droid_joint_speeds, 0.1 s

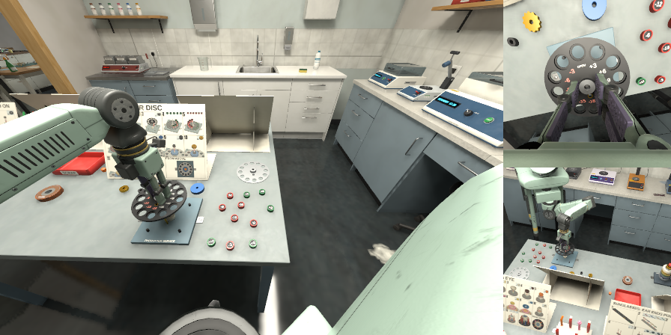R joints -61 112 72 113 62 96 -6, 636 -6 129, 0 0 -100, -77 -63 0, 26. Torso joints 613. Base. Head -34 40. Camera 226 -48 492, 63 -43 -64, -56 -83 0

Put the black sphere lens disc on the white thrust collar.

[-0.01, -0.12, 0.18, 0.18, 0.18, -0.17, -0.06, 1.00, 0.000, 0.000, 0.000, 0.00, 0.00, 0.00]
